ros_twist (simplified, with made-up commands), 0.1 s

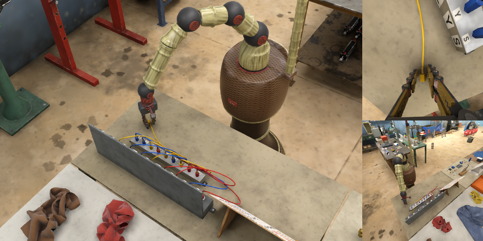R 599 -253 23, -3 -10 -99, 93 -37 1, 26. Base. Camera 1506 978 1792, -44 -48 -76, -69 72 -6

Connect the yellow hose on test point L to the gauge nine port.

twist: {linear: {x: 0.000, y: 0.000, z: 0.000}, angular: {x: 0.00, y: 0.00, z: 0.00}}
gripper: {position: 0.000}
cmd_vel: {linear: {x: 0.000, y: 0.000}, angular: {z: 0.00}}
